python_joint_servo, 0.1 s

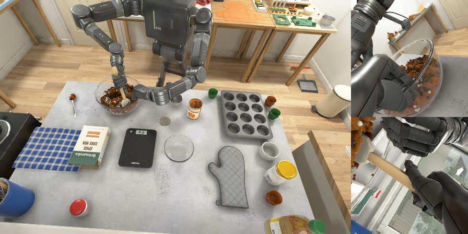R joints 92 38 -105 108 6 -42 7, 595 -74 210, 95 -19 -27, 16 98 -11, 0, tips 62 99 77, 23 45 59, 5 45 54, -12 42 46, -28 38 44. L joints 52 12 -31 63 93 -92 -74, 496 17 103, -11 -41 -91, 24 88 -42, 0, tips 16 -40 123, 19 -54 125, 3 -50 125, -13 -47 122, -27 -51 109. Torso joints 378. Base. Camera 1067 416 865, -55 -17 -82, -35 94 4
right.servo_j([1.603, 0.663, -1.834, 1.892, 0.103, -0.729, 0.122])
right.gripper.move(0.000)
right.move_thumb(0.062, 0.099, 0.077)
right.move_index(0.023, 0.045, 0.059)
right.move_middle(0.005, 0.045, 0.054)
right.move_ring(-0.012, 0.042, 0.046)
right.move_little(-0.028, 0.038, 0.044)
left.servo_j([0.909, 0.208, -0.539, 1.092, 1.630, -1.604, -1.283])
left.gripper.move(0.000)
left.move_thumb(0.016, -0.040, 0.123)
left.move_index(0.019, -0.054, 0.125)
left.move_middle(0.003, -0.050, 0.125)
left.move_ring(-0.013, -0.047, 0.122)
left.move_little(-0.027, -0.051, 0.109)
torso.move(0.378)
base.move(0.000, 0.000, 0.000)

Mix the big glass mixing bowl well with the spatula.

right.servo_j([1.721, 0.696, -1.938, 1.947, 0.292, -0.739, -0.015])
right.move_thumb(0.064, 0.095, 0.079)
right.move_index(0.023, 0.045, 0.056)
right.move_middle(0.006, 0.047, 0.053)
right.move_ring(-0.012, 0.043, 0.047)
right.move_little(-0.028, 0.040, 0.043)
left.servo_j([0.910, 0.209, -0.538, 1.093, 1.631, -1.604, -1.285])
left.move_thumb(0.013, -0.073, 0.105)
left.move_index(0.020, -0.031, 0.113)
left.move_middle(0.005, -0.039, 0.119)
left.move_ring(-0.012, -0.045, 0.121)
